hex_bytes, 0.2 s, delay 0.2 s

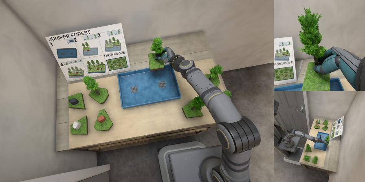R 52 736 478, -72 65 22, 29 0 96, 4, tips 13 30 104, 18 46 105, 4 47 106. Base. Camera 961, -7 93 36, 100 7 0

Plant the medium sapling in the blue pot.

86F73293283B8667E1FFF81080480180080E8067F87F07F3800800800
